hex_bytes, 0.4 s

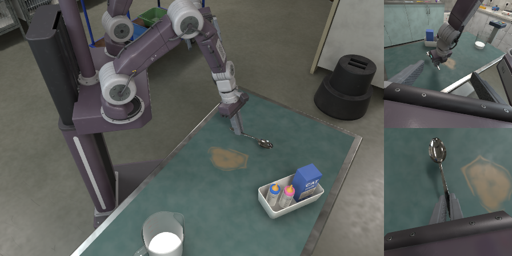R 185 878 829, 29 93 -21, -61 1 -80, 10. L 50 634 1064, 25 46 -85, -97 10 -23, 110. Camera 929, 0 72 69, 100 0 0

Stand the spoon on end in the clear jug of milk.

A16A4153C954915585FFF8028077FE800800800000
